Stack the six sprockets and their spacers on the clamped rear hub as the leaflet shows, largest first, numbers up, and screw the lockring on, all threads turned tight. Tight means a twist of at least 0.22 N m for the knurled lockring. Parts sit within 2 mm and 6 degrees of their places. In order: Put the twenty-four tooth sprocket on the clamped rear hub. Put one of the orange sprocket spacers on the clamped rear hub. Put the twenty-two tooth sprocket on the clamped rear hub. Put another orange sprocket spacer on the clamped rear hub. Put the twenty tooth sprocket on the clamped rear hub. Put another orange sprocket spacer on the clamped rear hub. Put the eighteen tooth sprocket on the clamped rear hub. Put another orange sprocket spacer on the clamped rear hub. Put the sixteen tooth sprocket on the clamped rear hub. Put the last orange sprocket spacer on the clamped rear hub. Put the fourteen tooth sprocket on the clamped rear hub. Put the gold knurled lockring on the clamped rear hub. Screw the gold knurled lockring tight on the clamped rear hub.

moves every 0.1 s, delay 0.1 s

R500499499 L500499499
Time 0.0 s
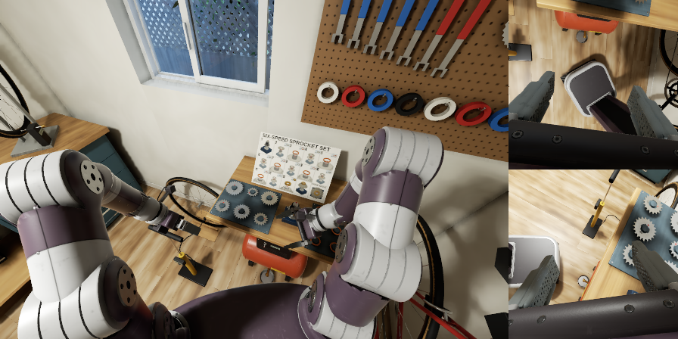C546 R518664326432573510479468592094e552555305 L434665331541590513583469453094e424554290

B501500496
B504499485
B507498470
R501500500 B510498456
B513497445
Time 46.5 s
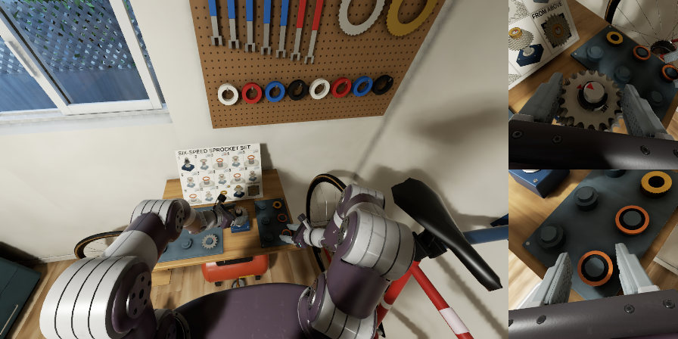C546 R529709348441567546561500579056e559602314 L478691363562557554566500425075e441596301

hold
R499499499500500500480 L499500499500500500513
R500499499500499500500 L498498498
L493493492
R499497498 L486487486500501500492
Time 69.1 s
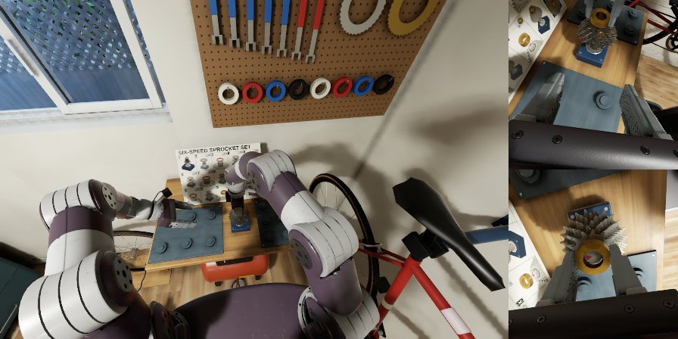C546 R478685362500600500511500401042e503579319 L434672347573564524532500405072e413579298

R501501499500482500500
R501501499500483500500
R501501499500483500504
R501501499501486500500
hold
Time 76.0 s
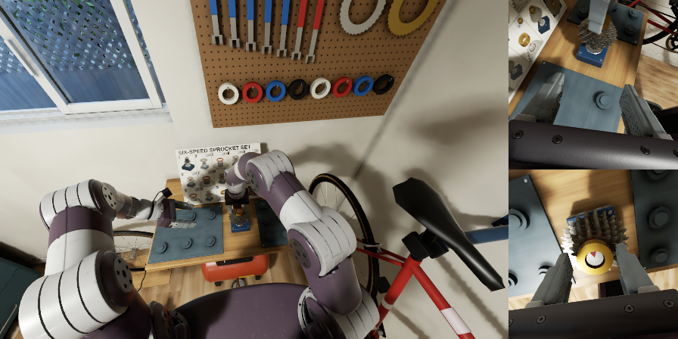C546 R478686362500600500600500506042e503579319 L434672347573564524532500405072e413579298

R500499499499524501500
R500499499500544501500
R500499499500554501500
R500499499500556501500
R500499499500557501500
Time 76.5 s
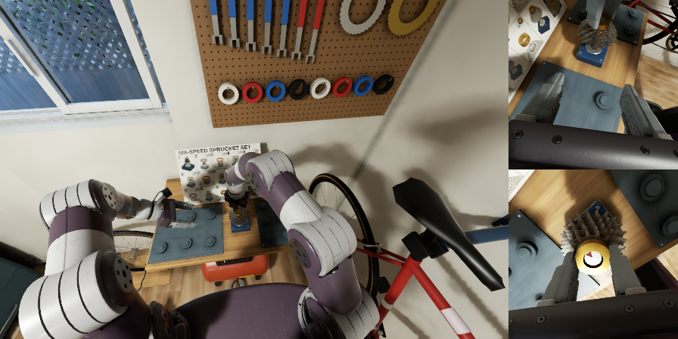C546 R478686362501600500588499453040e502579319 L434672347573564524532500405072e413579297

R500499499500557502500
R500499499500556502500
R500499499500556502500
R500499499500557502500
R500499499500557501500
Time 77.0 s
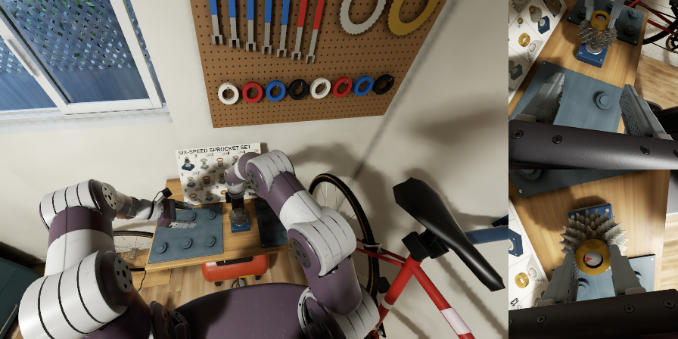C546 R478686362501600500502500400040e502579319 L434672347573564524532500405072e413579297

R500499498500556501500
R500499498500556502500
R500499498500556502500
R500499498500556501500
R500500498499556501500
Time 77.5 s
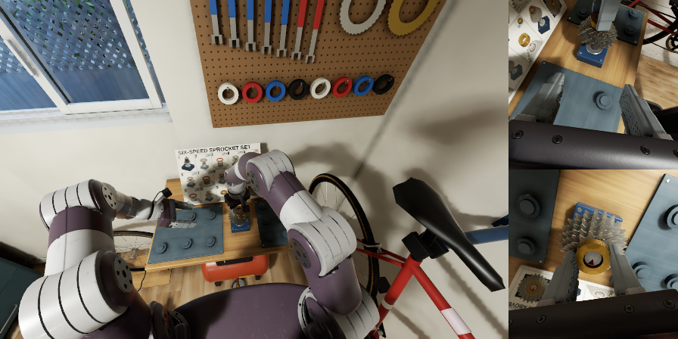C546 R478686362501600500414501449040e502579319 L434672347573564524532500405072e413579297

R500500498499557502500
R499500498500557502500
R499500498500556502500
R499500498500556502500
R499500498500556503500
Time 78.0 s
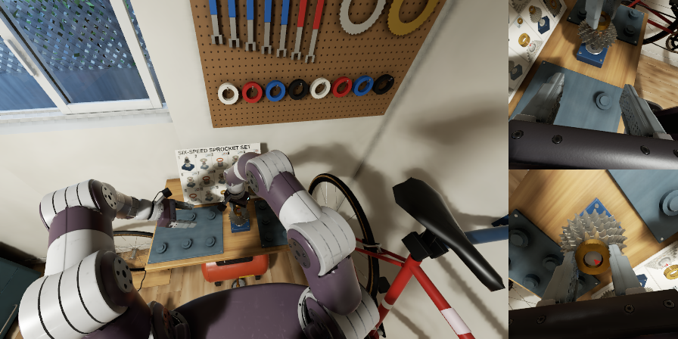C546 R478686362502600500414501550040e502579319 L434672347573564524532500405072e413579297

R499500498500557503500
R499500498501557502500
R499500498501556501500
R499500499500556501500
R499500499500556501500
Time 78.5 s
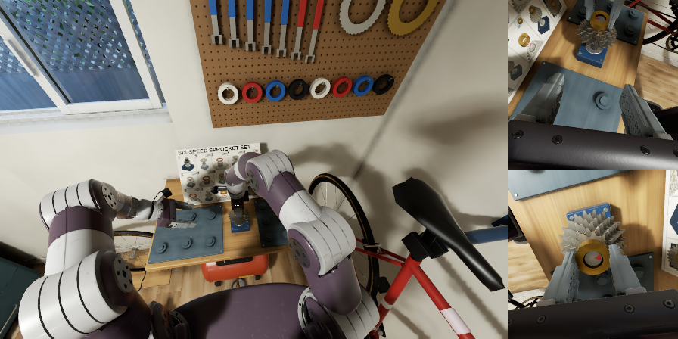C546 R478686362501600500501500600040e502579319 L434672347573564524532500405072e413579297

R499500499501552501500
R499500499501533501500
R499500499501512501500
hold
R499500499500500501500
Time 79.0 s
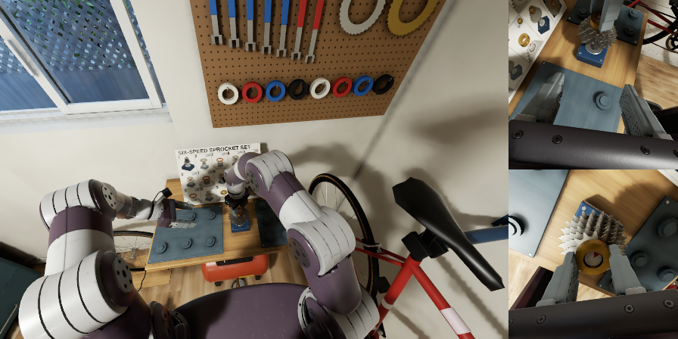C546 R478686362501600500567500575040e502580320 L434672347573564524532500405072e413579298

hold
hold
R500499499500500500500
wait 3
R501499499500500500500
hold
hold
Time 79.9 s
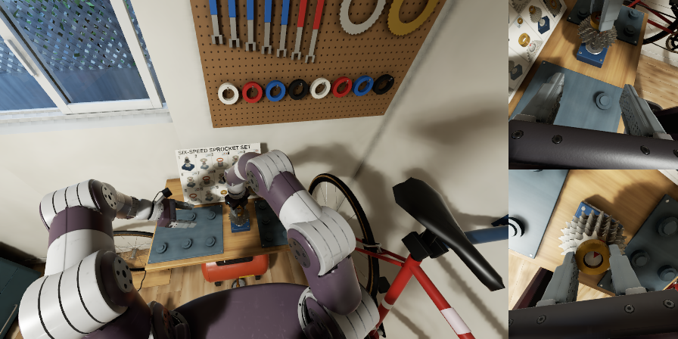C546 R478686362501600500568500574040e502579320 L434672347573564524532500405072e413579298

hold
R500499499500499500516
hold
R499499499500494501500
R500500499500475501500
R501500499501455500500
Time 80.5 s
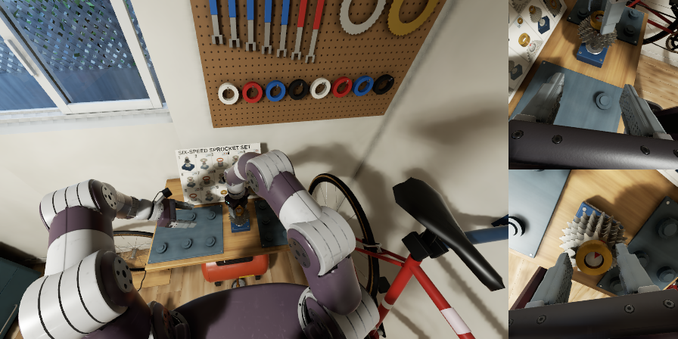C546 R478686362501600500565500576056e502579320 L434672347573564524532500405072e413579298

R501499499501446500500
R501499499500444499500
R502499499500444499500
R501499499500444500500
R501499499500444500500
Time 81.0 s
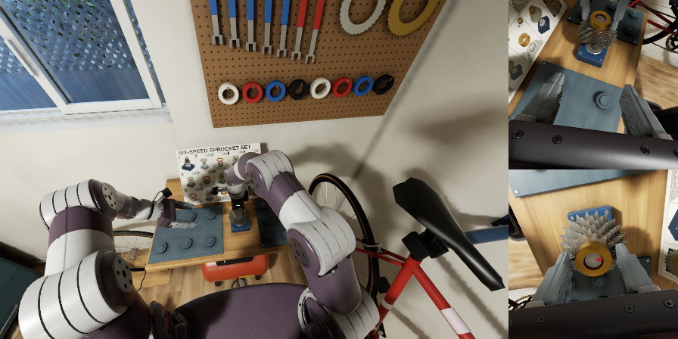C546 R478686362501600500475500597056e502579320 L434672347573564524532500405072e413579298

R501499499501444500500
R501499499501444500500
R501499499500444499500
R501499499500444499500
R501500499500444499500
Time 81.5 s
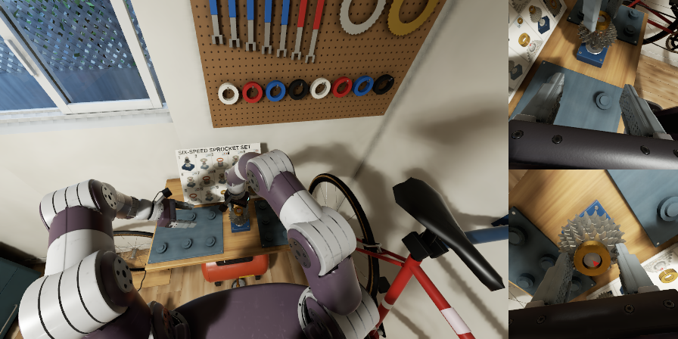C546 R478686362500600500403500526056e502579320 L434672347573564524532500405072e413579298

R502500499501444500500
R501499499501444500500
R501499499500444499500
R501499499500444499500
R501499499501444499500
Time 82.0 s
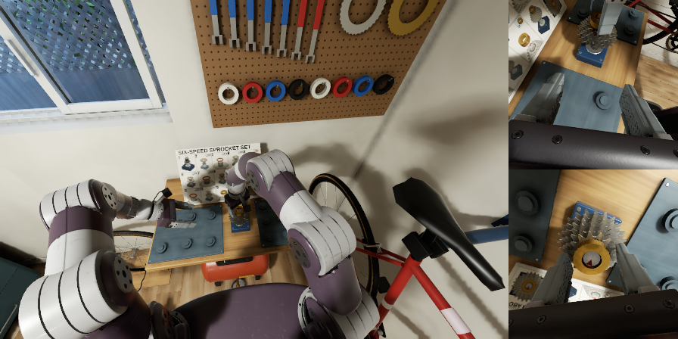C546 R478686362500600500430500429056e502579320 L434672347573564524532500405072e413579298

R501499499501444500500
R501499499500444500500
R502499499500444499500
R502499499501444499500
R501499499501444500500
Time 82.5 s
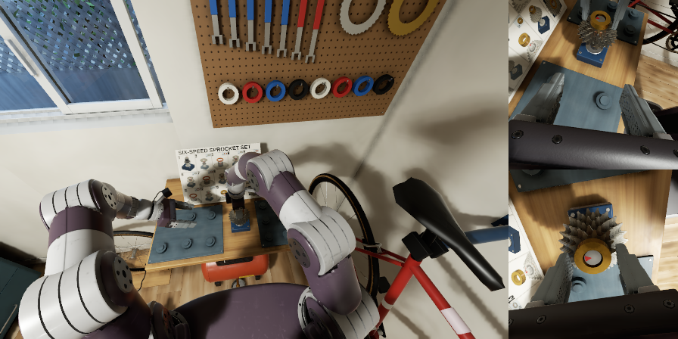C546 R478686362500600499527499404056e502579320 L434672347573564524532500405072e413579298

R501499499501444500500
R501499499501444499500
R501499499500444499500
R501499499500448500500
R501500499500467500500
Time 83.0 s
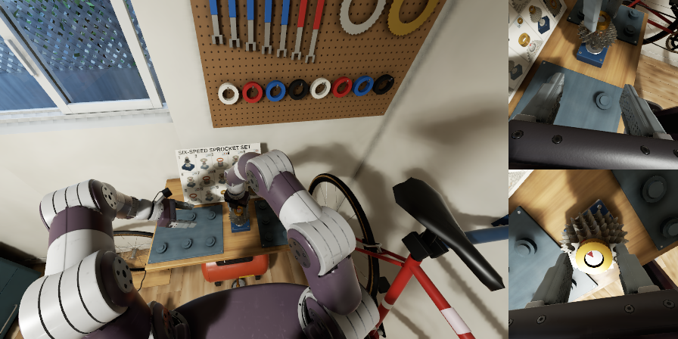C546 R478686362501600500597499476056e502579320 L434672347573564524532500405072e413579298

R501500499500488500478
hold
R501499499501505500500
R500499499501525501500
R500499499500545501500
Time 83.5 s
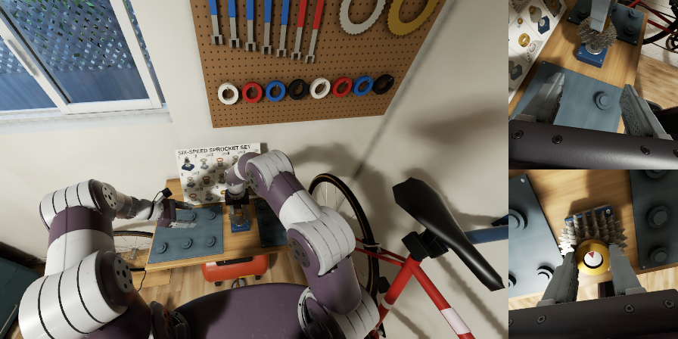C546 R478686362501600500600499503041e502579319 L434672347573564524532500405072e413579297

R500499499500554501500
R500499499500556501500
R500499499500557502500
R500499499500556502500
R500499499500556502500
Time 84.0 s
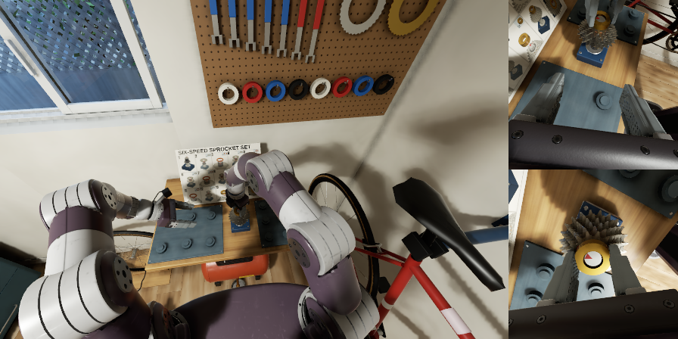C546 R478686362501600500560499420040e502579319 L434672347573564524532500405072e413579297

R500499499500556502500
R500499499500556501500
R500499499500556501500
R500499498500556501500
R500499498500557502500
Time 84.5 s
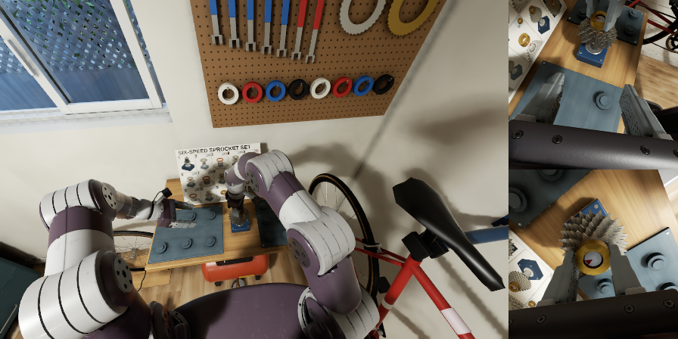C546 R478686362501600500461500408040e502580320 L434672347573564524532500405072e413579297

R500499498500556502500
R500499498500556501500
R500499498499557501500
R500499498500557502500
R500499498500556502500
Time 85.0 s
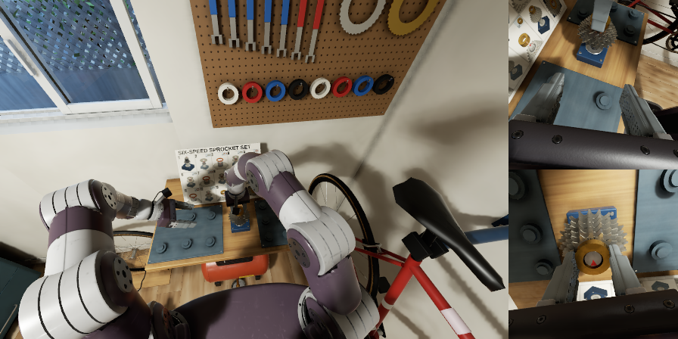C546 R478686362501600500401501489040e502579319 L434672347573564524532500405072e413579297

R499499498500556502500
R499499498500556502500
R499499498500556502500
R499499498500556503500
R499499498500556503500
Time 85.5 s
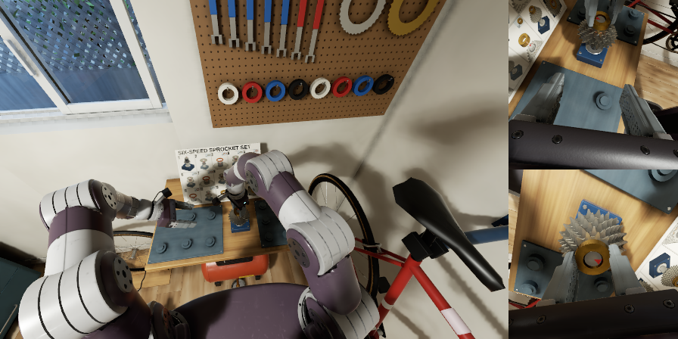C546 R478686362502600500441501581040e502580319 L434672347573564524532500405072e413579297

R499499498501556502500
R499499499500557501500
R499499499500556501500
R499499499500552501500
R499499499501533501500
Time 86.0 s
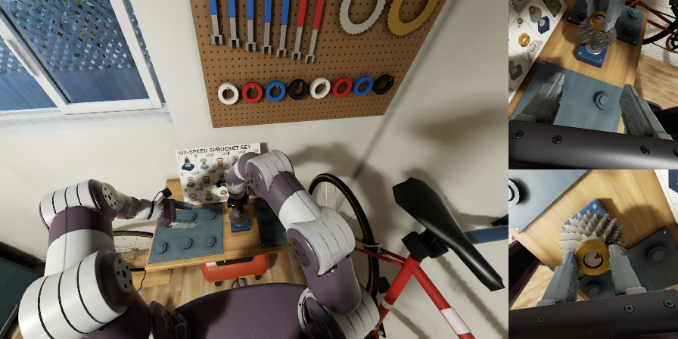C546 R478686362501600499542500591040e502580320 L434672347573564524532500405072e413579298

R499499499501512501500
hold
hold
R500499499500500500500
hold
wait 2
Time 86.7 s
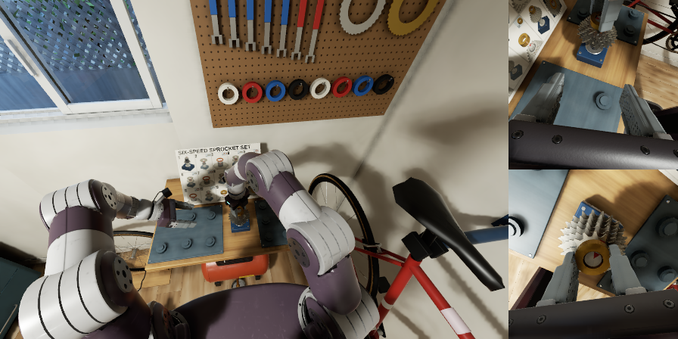C546 R478687362501600500567500574040e502580320 L434672347573564524532500405072e413579298

R500499499500499501516
R499499499500494501500
R500499499500475500500
R501499499501455500500
R501499499501445500500
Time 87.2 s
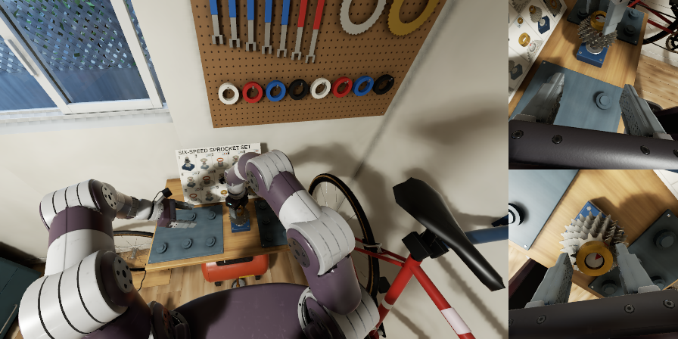C546 R478686362500600500546500589056e502580320 L434672347573564524532500405072e413579298

R501499499500444500500
R501500499500444499500
R501500499501444499500
R501499499500444500500
R501499499500444500500
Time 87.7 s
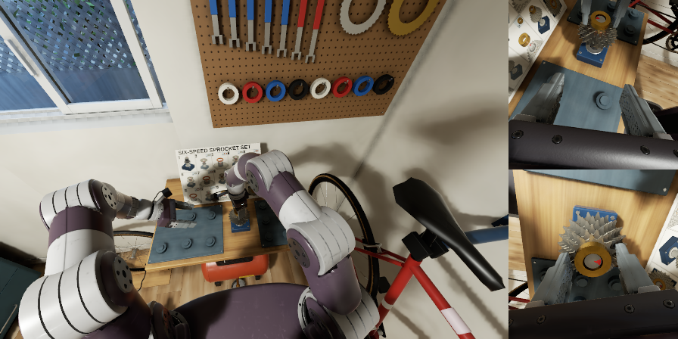C546 R478687362500600500446500584056e502580320 L434672347573564524532500405072e413579298

R502499499500444500500
R502499499501444499500
R501499499501444499500
R501499499500444499500
R501499499500444499500
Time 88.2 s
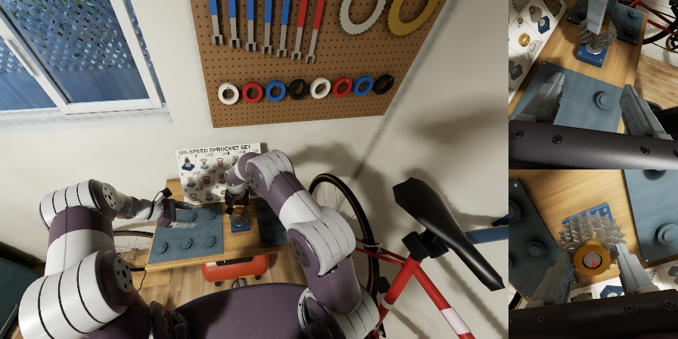C546 R478686362500600500400500494056e502579320 L434672347573564524532500405072e413579298

R501499499500444500500
R501499499500444500500
R501499499501444499500
R501500499501444499500
R501499499500444500500
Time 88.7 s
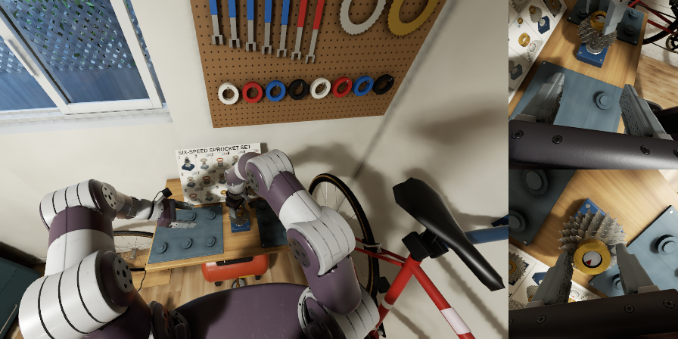C546 R478686362500600500456500410056e502579320 L434672347573564524532500405072e413579298

R501499499500444500500
R501499499501444499500
R501499499501443499500
R501499499501444500500
R501499499500444500500
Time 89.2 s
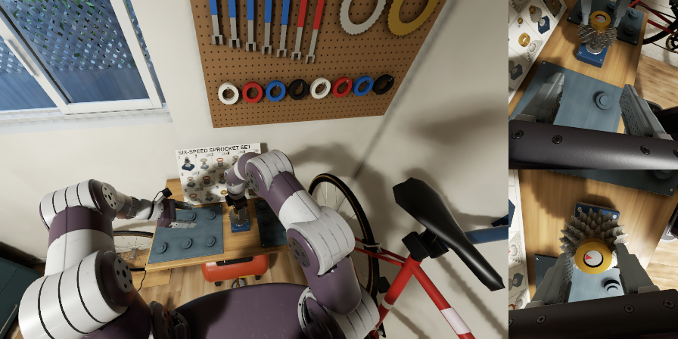C546 R478686362500600500557500418056e502580320 L434672347573564524532500405072e413579298

R502499499500444499500
R502499499501444500500
R501499499501448500500
R501499499500467500500
R501500499500488500478
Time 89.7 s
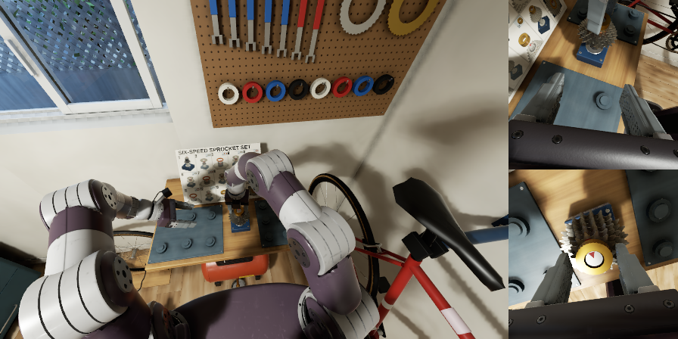C546 R478686362500600500600500502056e502579320 L434672347573564524532500405072e413579298

hold
R501499499500505500500
R500499499500525501500
R500499499500545501500
R500499499500554501500
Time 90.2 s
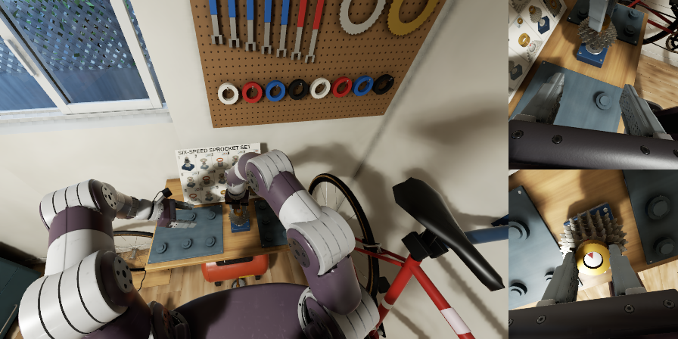C546 R478687362501600500598499482040e502580320 L434672347573564524532500405072e413579298

R500499499500556501500
R500499499500557501500
R500499499500556502500
R500499499500556502500
R500499499500556502500
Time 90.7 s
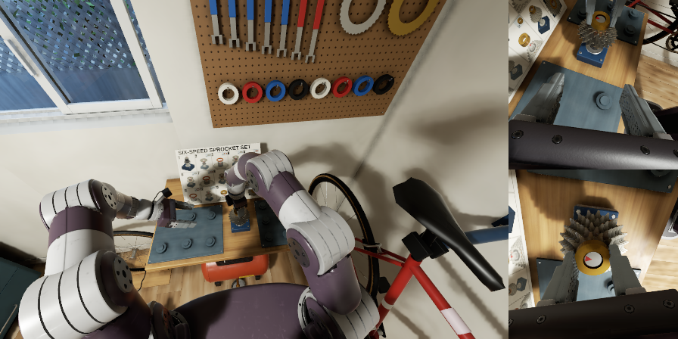C546 R478687362501600500533499406040e502580320 L434672347573564524532500405072e413579297

R500499499500556501500
R500499499500556501500
R500499499500556501500
R500499498500557502500
R500499498500556502500
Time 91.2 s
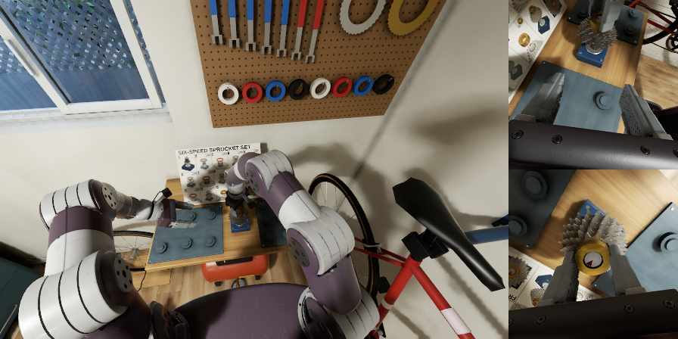C546 R478687362501600500434500425040e502580320 L434672347573564524532500405072e413579297

R500499498500556501500
R500499498500556501500
R500499498500557502500
R500499498500557502500
R499499498499556502500
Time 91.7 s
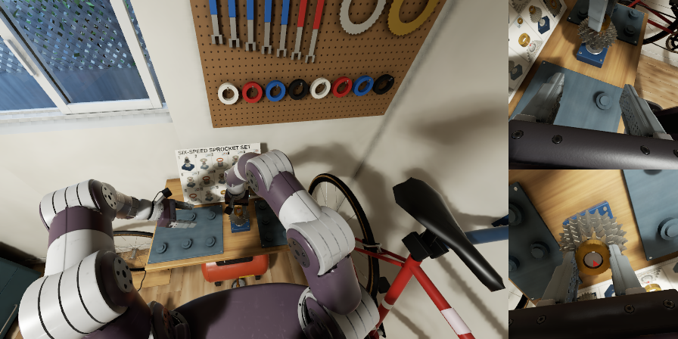C546 R478687362501600501402501521040e502579319 L434672347573564524532500405072e413579297

R499499498500556502500
R499499498500556502500
R499499498500556502500
R499499498500556502500
R499499498501557502500
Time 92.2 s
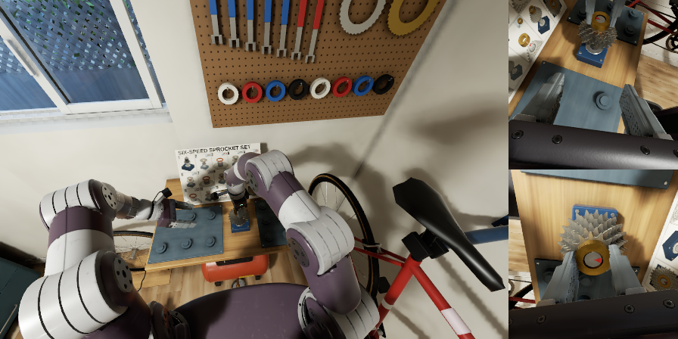C546 R478687362501600500469501595040e502580320 L434672347573564524532500405072e413579297

R499499499501557502500
R499499499501556502500
R499499499500552501500
R499499499500533501500
hold
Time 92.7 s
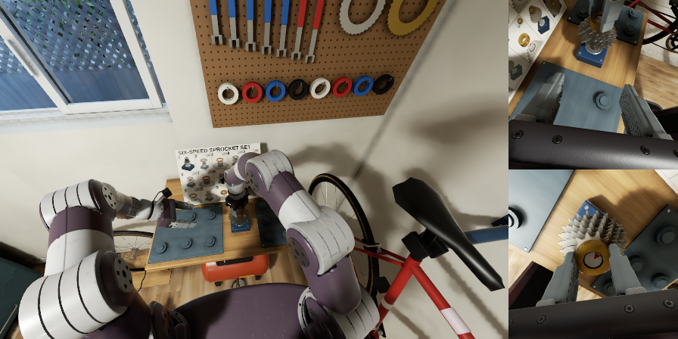C546 R478687362501600500563500577040e502580320 L434672347573564524532500405072e413579298

hold
hold
R500499499500500500500
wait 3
R500499499500499501516
R499499499500494501500
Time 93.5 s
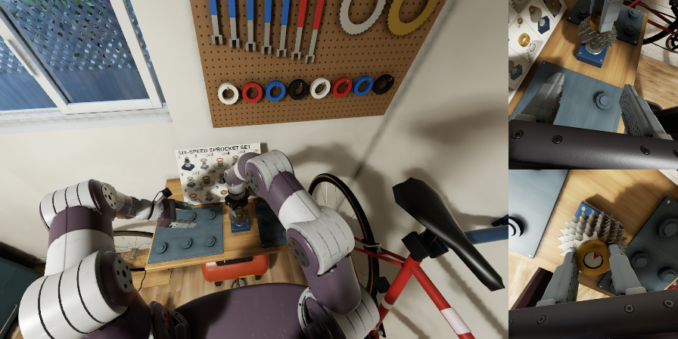C546 R478687362501600500567500574041e502580320 L434672347573564524532500405072e413579298

R500499499500475500500
R501499499501455500500
R501499499501446500500
R501499499500444500500
R501500499500444499500
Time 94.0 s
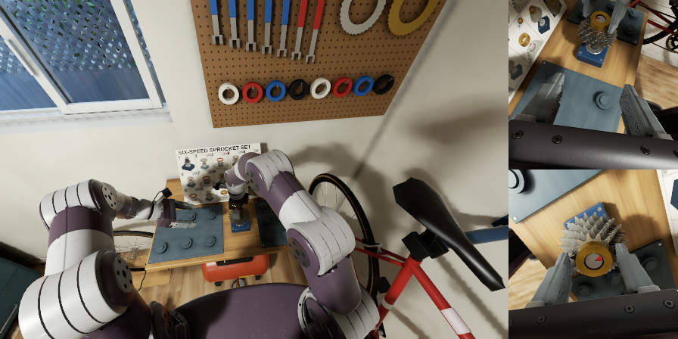C546 R478687362500600500506500600056e502579320 L434672347573564524532500405072e413579298

R501500499500444499500
R501499499500444500500
R501499499500444500500
R502499499501444500500
R502499499501443500500
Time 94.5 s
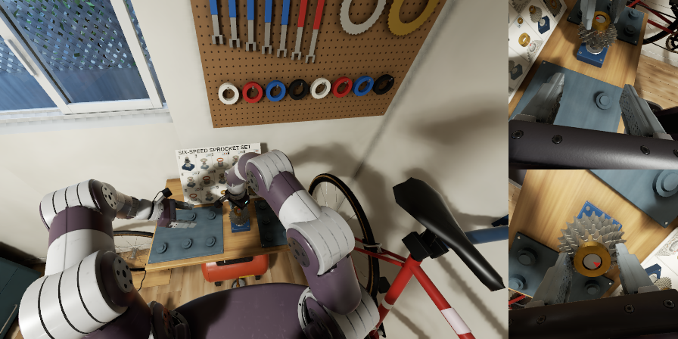C546 R478687362500600500411500545056e502580320 L434672347573564524532500405072e413579298

R501499499500444499500
R501499499500444499500
R501499499501444499500
R501499499501444500500
R501499499500444500500
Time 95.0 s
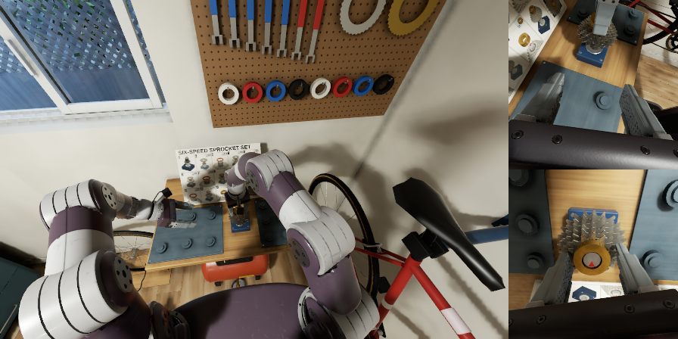C546 R478687362500600500411500453056e502579320 L434672347573564524532500405072e413579297

R501499499500444499500
R501500499501444499500
R501500499501444499500
R501499499500444499500
R501499499500444500500
